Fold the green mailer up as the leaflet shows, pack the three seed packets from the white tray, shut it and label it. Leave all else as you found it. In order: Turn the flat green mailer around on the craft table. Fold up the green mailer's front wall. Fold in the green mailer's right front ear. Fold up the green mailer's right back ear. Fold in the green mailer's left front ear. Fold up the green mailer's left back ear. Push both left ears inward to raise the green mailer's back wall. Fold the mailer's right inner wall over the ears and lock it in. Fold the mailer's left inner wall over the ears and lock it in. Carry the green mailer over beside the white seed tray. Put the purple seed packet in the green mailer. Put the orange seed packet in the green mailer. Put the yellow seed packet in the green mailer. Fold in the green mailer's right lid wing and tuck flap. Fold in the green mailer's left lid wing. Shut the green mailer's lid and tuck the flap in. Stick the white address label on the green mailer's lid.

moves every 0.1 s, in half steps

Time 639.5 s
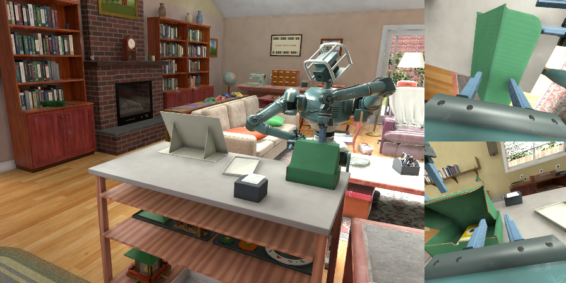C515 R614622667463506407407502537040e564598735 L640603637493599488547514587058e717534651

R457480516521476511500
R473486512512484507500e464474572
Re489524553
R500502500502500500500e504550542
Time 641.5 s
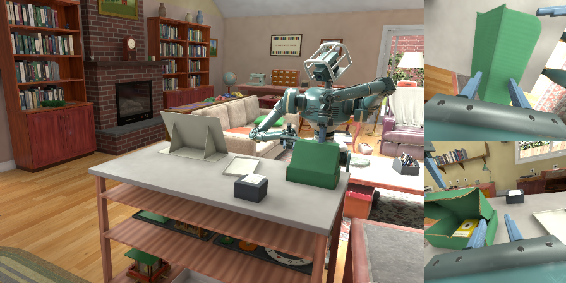C515 R608619669473514405404494526040e580631780 L640603638493599488548514587057e717534651

R467490490519482509500 L502508506
R459488478523474513500 L504514508
R458490468525474513500 L505516510
R458492460525474513500 L507518510
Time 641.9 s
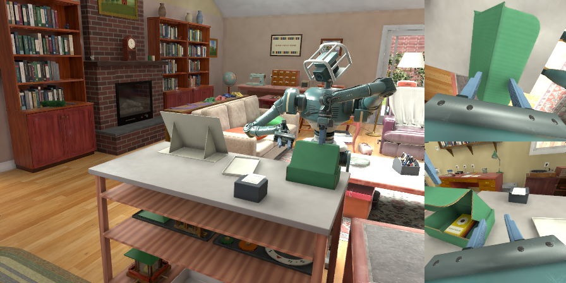C515 R601617665487527404402483508040e567619778 L641605639493599488547514587057e717535651

R459494454525474511500 L507518510
R461498450525474511500 L507520510
R463498450525474511500 L505520510e500500500
R467500448525474511500 L505522510
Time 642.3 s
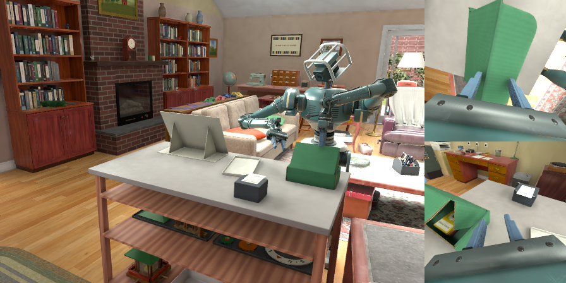C515 R593617654503543410404475485040e557604770 L642609641493599488547514587058e718535650

R471500447525474511500 L505522510
R477502447525474513500 L504520508
R485504449525474513500 L504518506
R491508448525474513500 L504512504
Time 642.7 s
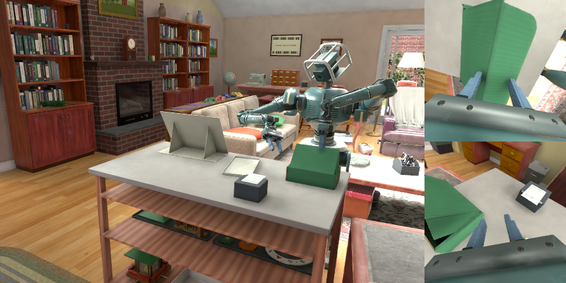C515 R587617643514559421412471463040e555595757 L643613643493599488548514587058e718536650

R497512448525472513500
R505514450525472513500 L500504500
R511516449525474513500
R519520449525474513500
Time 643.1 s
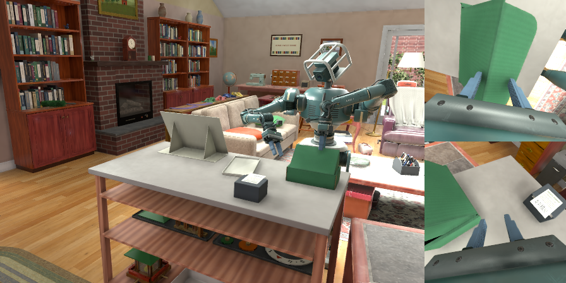C515 R588620632523574437424473441040e559591739 L643614643493599488547514587058e718536650

R525522451525474513500
R531528450525474513500
R539532446523476513500
R553540449517482509500
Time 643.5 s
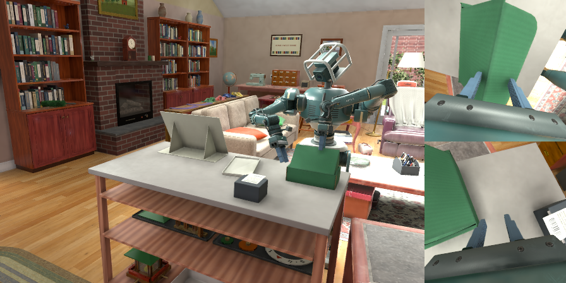C515 R595626621527586456440479423040e571587719 L643614643493599488547514587058e718536650

R566548454510490507500
R560548467506496504500
R549536477502498502500
R527522488
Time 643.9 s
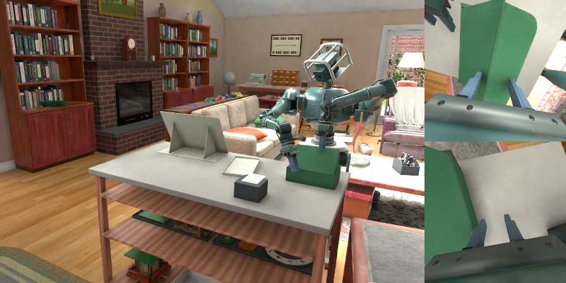C515 R607635613527589463445482418040e584588708 L643614643493599488547514587058e718536650

hold
hold
R500500500
hold
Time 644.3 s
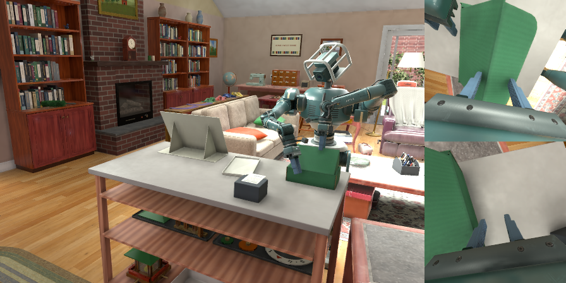C515 R609636613526589462445481418040e585589708 L643614643493599488547514587058e718536650

R502504504 L500502498
R505508510e487498511 L498504498500500500504
R507510516e483504515 L496508496
R509510516e487510513 L496510494500500500504
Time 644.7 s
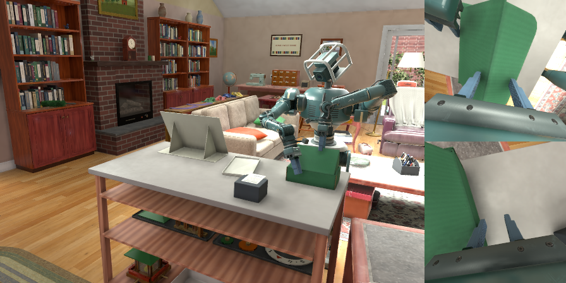C515 R610637615526589462445481419039e583589710 L643615643493599488548514587066e717537650

R507508512e492510508 L494510492
Re496504504 L493510490
L493512488
L495514488500500500504
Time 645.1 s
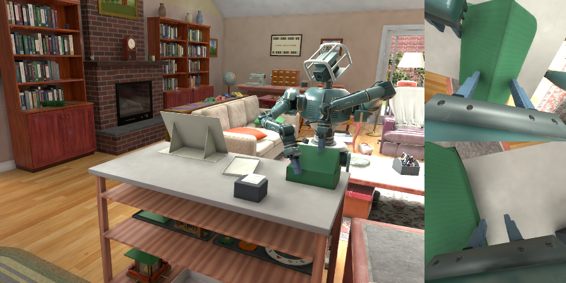C515 R610637616526589462445481419039e582590710 L642617641494599488548513587070e716539649

L495514488
L495514490498498500497
L495514490492498502500
L495514490486500507492e500490504
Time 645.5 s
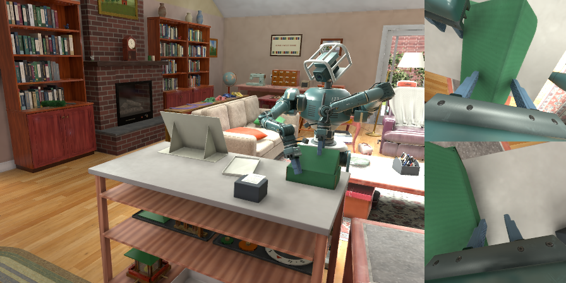C515 R611637616526589462445481419039e582590710 L641620639493599485547516587071e715540649

L498512494483502511500e504484506
L498510494481500511488
L498510492479500511500
L498510492477500513493
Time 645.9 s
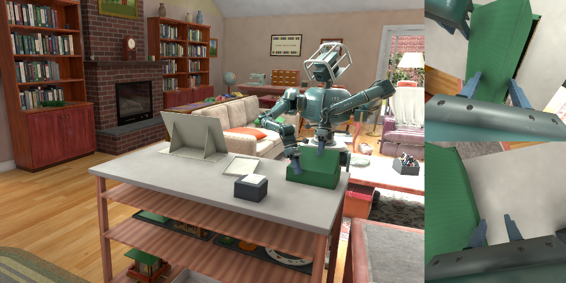C515 R611637616526589462445481419039e582590710 L640622638484595472545532583056e716537650

L500512496475500513497
L502516498477500511500
L500516500480500509497e496508496
L500516500484500509500e501520490
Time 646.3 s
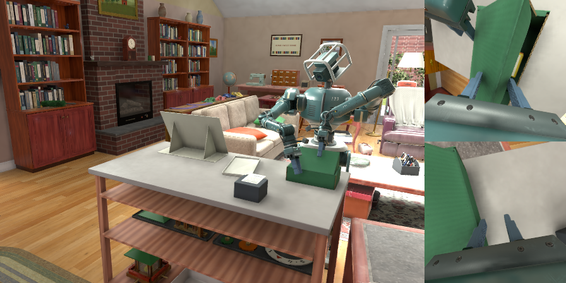C515 R611637616526589462445481418039e582590710 L640624639477588458542548577054e715536651

L502518504494500504500
L505522510508498496500
L507522512519498489500
L507520512527500484505
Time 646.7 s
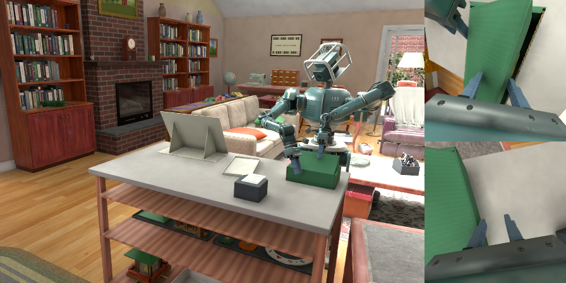C515 R611637616526589462445481418039e582590710 L641628641480591463543542580055e715539649

L507516512531500484500
L507516512531500484508
L509518516531500484500
L509518518529500484500
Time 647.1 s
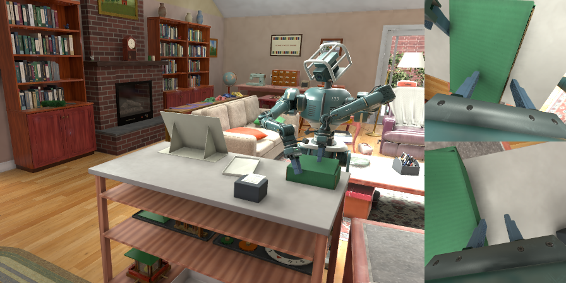C515 R611637616526589462445481418039e582590711 L643630643490598483546520586068e715543647

L507518518527500484500
L505516514525500487500
L502512508519500489500e490518497
L502510506514500493500e490512499
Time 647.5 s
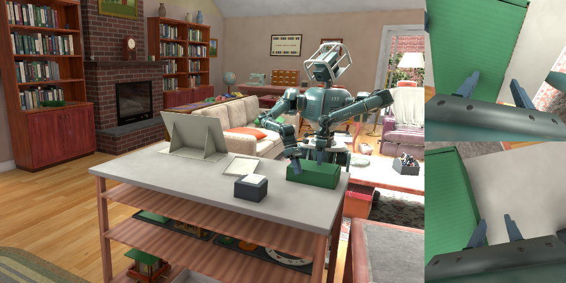C515 R611638616526589462445481418039e582590711 L644633645499600497547503588068e713548646

L502510504508500496503e494510498
L502512504e494510498
L500510502e494504500
hold
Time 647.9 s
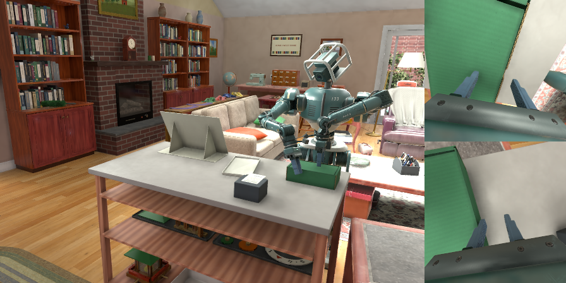C515 R611638616526589462445481418039e582590711 L644634645500600499547501588071e712550646

hold
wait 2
R498486496 L500484500
R496466492 L500464498504500500460
R487440491496500502500 L503440488504500506460
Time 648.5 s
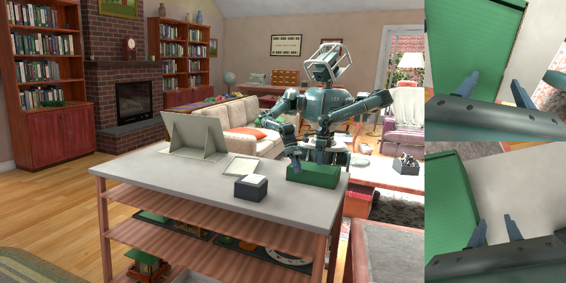C515 R610634615526589462445482418040e582588710 L644631645500600500547500588067e713548646

R477428491494500506490 L509428473507498514460
R460440492489504517500 L512438457511494521460
R444462495485506523500 L515458443514492527460e572508492
R436480497483506527500 L517470437514492531460e574518492
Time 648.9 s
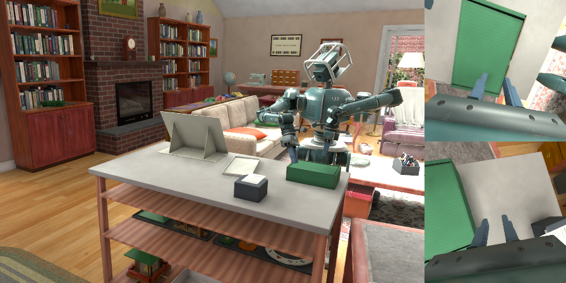C515 R602622614516588455446470421030e578583712 L646618636485599507544501590031e726547645

R434486500482506529500 L517470437514492533500e572526494
R434488502480506529500 L517472437514492533500e560534495
R434490502482506529500 L515474437514492533500e550532497
R434490502481506527500 L515474437516492531500e540534498
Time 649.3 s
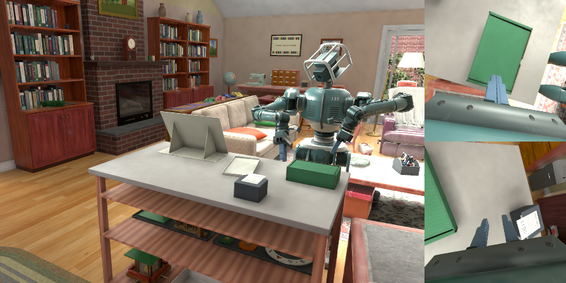C515 R588620614495582443452448429030e571581718 L650612622461591515538501592000e739553644

R434490502481506527500 L515472437514492531500
R434492502482508529500 L513476447512492527500
R434492500482508529500 L510482459509494522500
R434490502482506529500 L507490478505496512500
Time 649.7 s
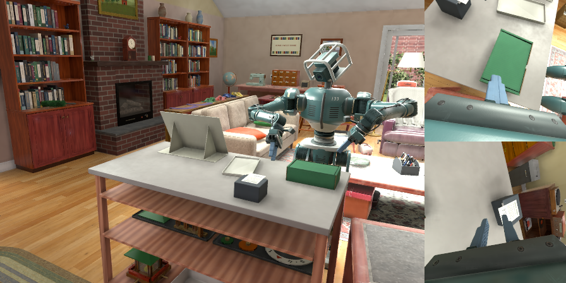C515 R574618614476570433461430440030e566582723 L653607611443580520533500594000e745560643

R434492502481506527500e483500521
R444492501483506525500 L498498500500500500500
R454492501487504521500
R474496501493502512500
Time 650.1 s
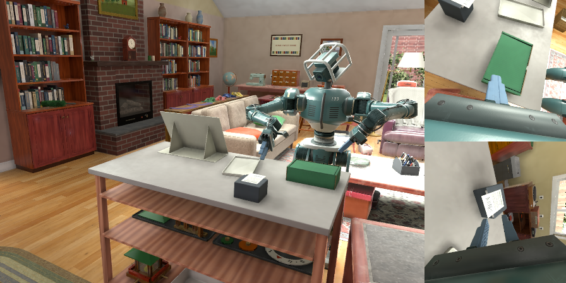C515 R562616614462556427473417451030e563582727 L653606610442579520533500595000e745560643

hold
R500500500
hold
R500502498498500500500
R502514494492500504500
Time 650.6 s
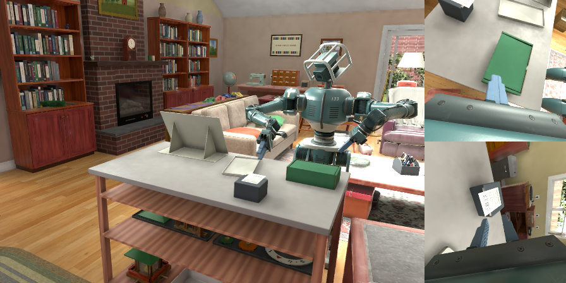C515 R561616614460554426474416452030e563583728 L653606610442579520532500595000e745560643

R501528490484502509500
R503540486477502513500
R503546484473502516500
R505548484471500516500
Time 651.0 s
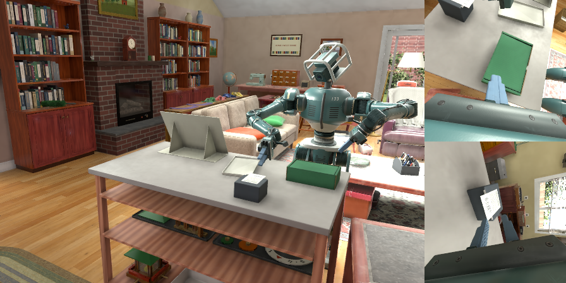C515 R561624611455539419481408466030e566592728 L653606610442579520532500595000e745560643

R505546482471500516500
R499540480477500513500
R495530476485500511500
R488518473490500507500
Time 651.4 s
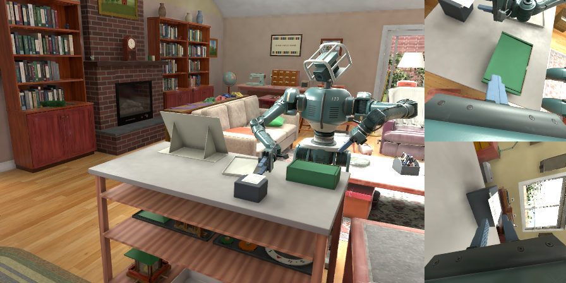C515 R561632607452520415490402483030e573603726 L653606610442579520532500595000e745560643

R486514471
R484508471
R485506475
R491502484
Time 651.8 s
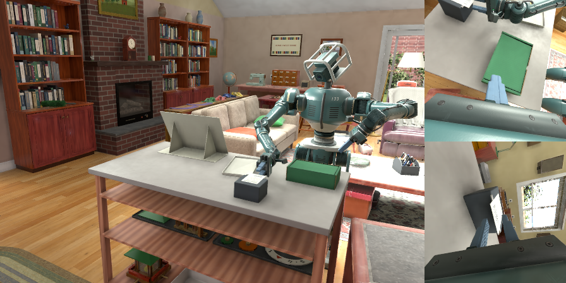C515 R558634601452518414491402485030e578604720 L653606610442579520532500595000e745560643

hold
hold
R498502502500500502470
hold
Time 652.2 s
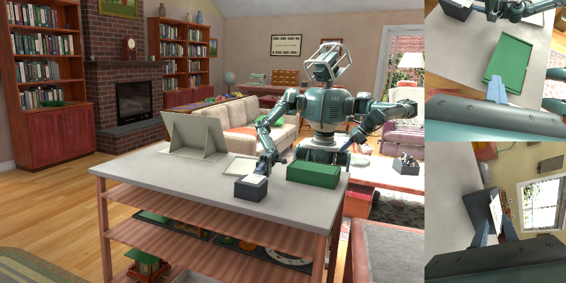C515 R557634600452517414492402485027e579604719 L653606610442579520533500595000e745560643

hold
hold
hold
R500500500
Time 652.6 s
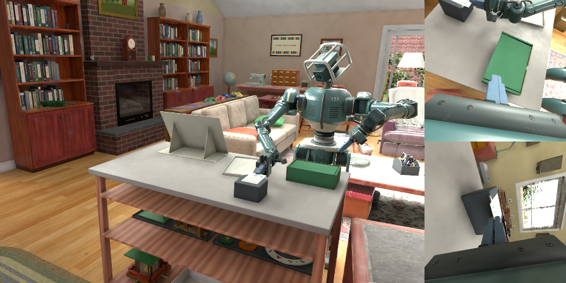C515 R557633600452516414492401486000e579603720 L653606610442579520533500595000e745560643

L500502498
hold
hold
hold
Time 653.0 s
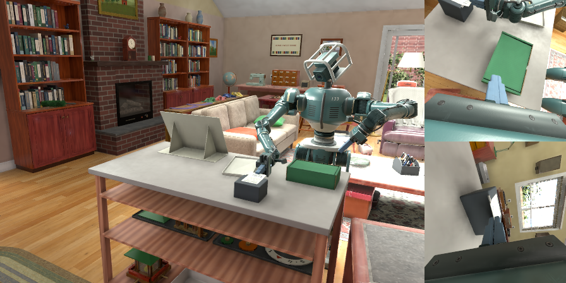C515 R557633600452516414492401486000e579604720 L653606610442579520533500595000e745560643

R498498496
R495486490
R491472482502500500500
R491464480 L500500500
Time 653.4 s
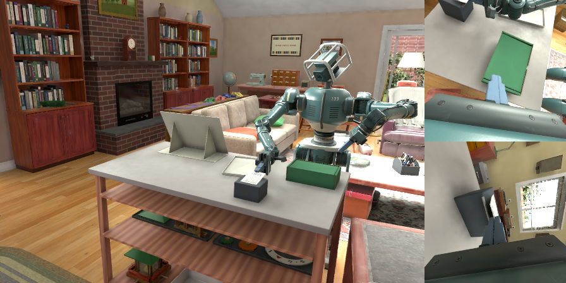C515 R556630598452517414492401485000e579602718 L653607610442579520532500595000e745561643

R489460479
R487460477
R486456473
R486452473
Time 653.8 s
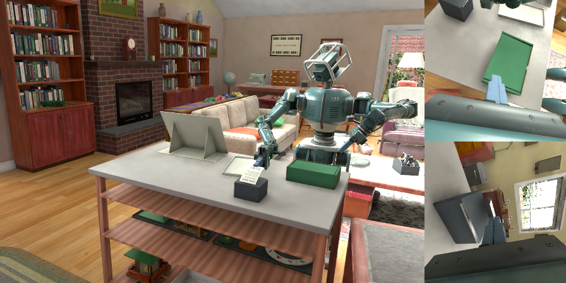C515 R553621592452517414492401485000e580597714 L653607610442579520532500595000e745560643

R486448473
R493448478e507460480 L498502502
R522462499e486476501 L492510504
R551478523 L486522509
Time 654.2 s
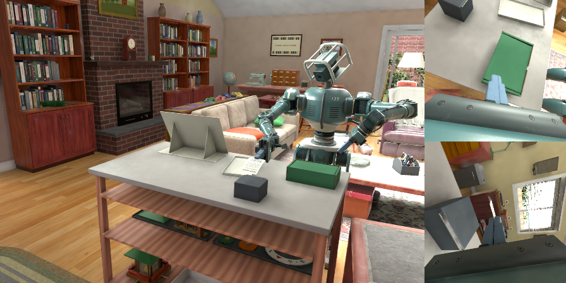C515 R555611590452517414492402485000e581590711 L652608610442579520532500595000e745561643

R572496542 L479532513
R583504550 L475540515
R589508553 L477536513
R589506555 L482528509
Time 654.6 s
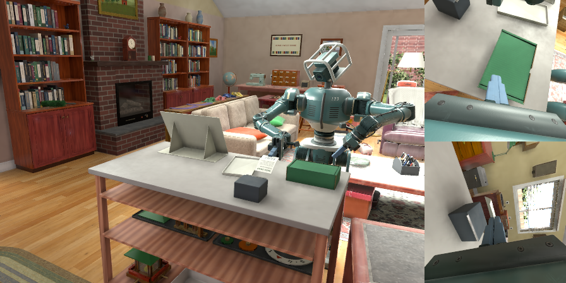C515 R573612601452518414492402484000e574594718 L647615613442579520533500595000e742564643

R589506555e491516517 L490514505
R589508555e497514510 Le496496500
R589506555e504518506
R591506555e510522501
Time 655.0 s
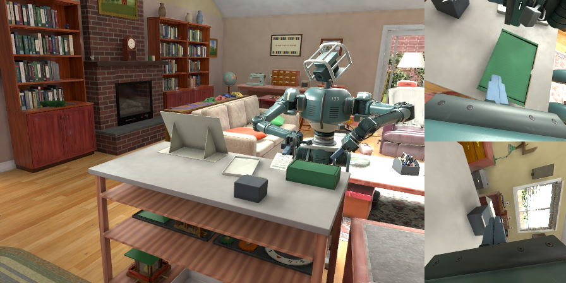C515 R592613613452518414492402484000e573597721 L646616614442579520533500595000e741564642

R591506555e516522495
R589508555e520522493
R591506555e525524489
R591506553e531524484
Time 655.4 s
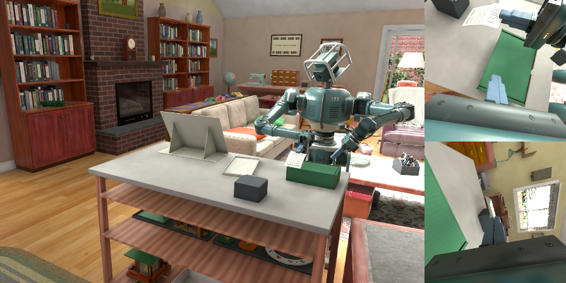C515 R608614624452518414492402484000e577602720 L646616614442579520533500595000e741564642

R591508553e537526484
R589506553498500500500e541524482
R587506553e545526482
R581506550e547522479
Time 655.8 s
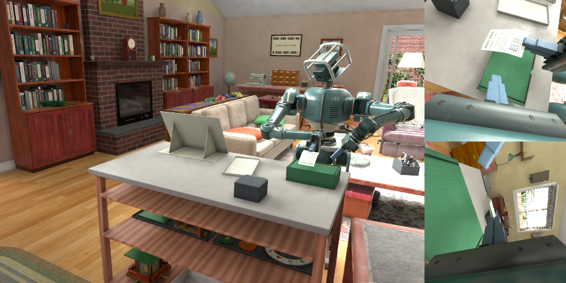C515 R627615635452517414492401485000e586607716 L647617614442579520532500595000e741564642

R564504541
R544502528
R523502513
R508502504
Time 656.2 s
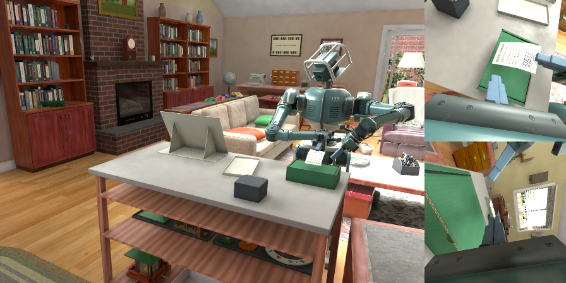C515 R637616642452517414492401485000e593610713 L647616614442579520532500595000e741564642

hold
hold
R502514496 L486508507502500504500
R504530492 L473516516502500508500
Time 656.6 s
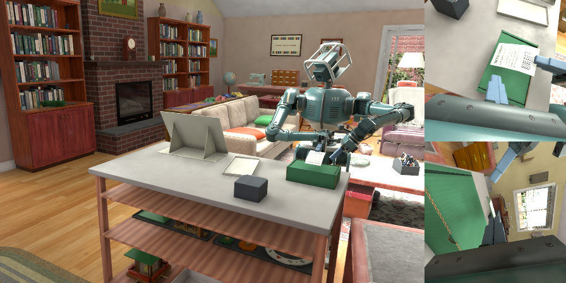C515 R638617641452517414492401485000e593610713 L646617614441578520532500595000e741565642

R504536494 L461524522503500510500
R502534498500498500500 L453528527505500512500
R500532502 L450530531505500512500e480526497
R500528504 L451530529505500512500e476524497
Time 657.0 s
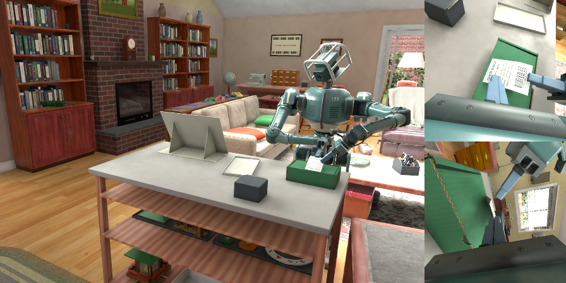C515 R638625641452517414492402485000e594613715 L635623620434572523532500595000e737570642

R504526508 L461530522503500510500e482526499
R505526510 L471530516502500508500e486522501
R504522508 L481528511
R504516506 L488528507500500502500
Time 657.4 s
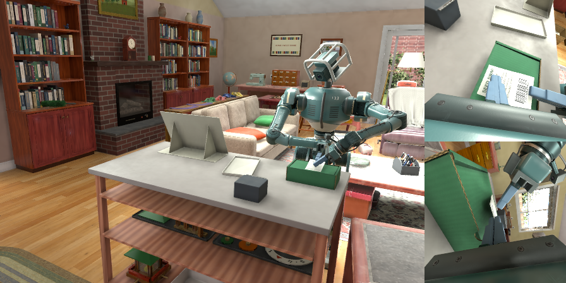C515 R639629642452517414492401485000e595615716 L629629623431568524533500595000e733574641

L494532502
R500502500500500500512 L496526502
R500496500 L498520504
R500494500500500500513
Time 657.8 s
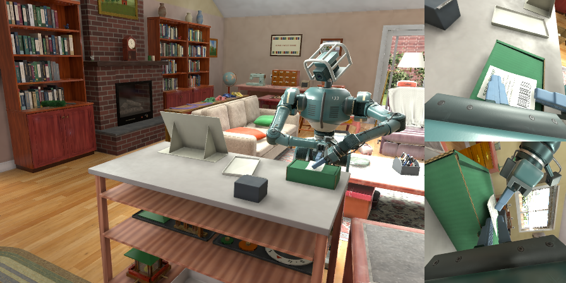C515 R639630643453517414492401485015e595616717 L628632624430567523532501595000e732577642

R500492502
R502494506 L504520502
R507496512
R513500519
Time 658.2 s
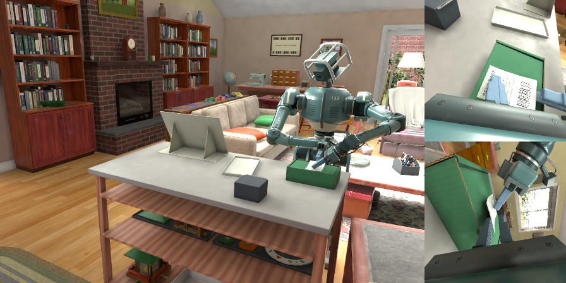C515 R641629645453517414492401485016e595616717 L628632624430567523532501595000e732577642

R516500527
R518496531
R516494527
R511492519
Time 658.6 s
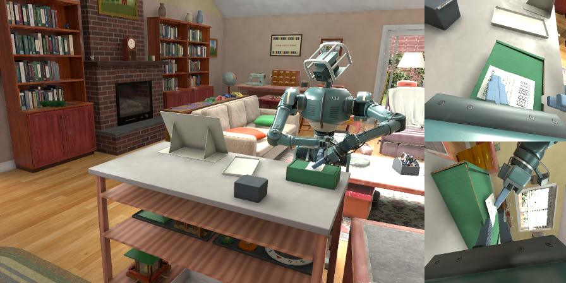C515 R644628651453517414492401485016e597618717 L628632624430567523532501595000e732577642

R505494510
hold
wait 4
R500502496
hold
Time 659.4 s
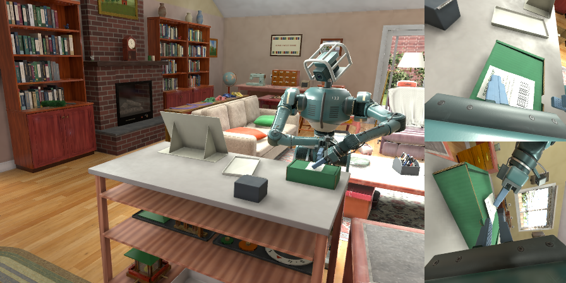C515 R644627652453517414492401485016e597618717 L628632624430567523532501595000e732577642

hold
hold
R489498489510500493484
R477494475521500489500
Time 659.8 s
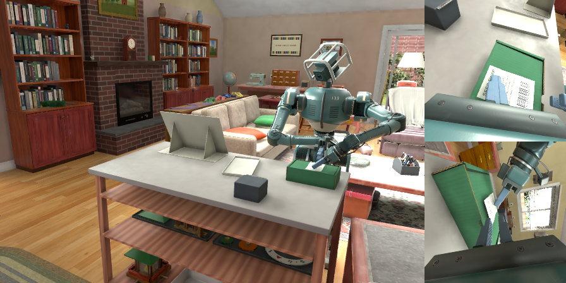C515 R643627651453522415489403481010e597618717 L628632624430567523532501595000e732577642

R466492466529502484500
R464494462531502482500
R464498460531500482500
R462504458533500482500
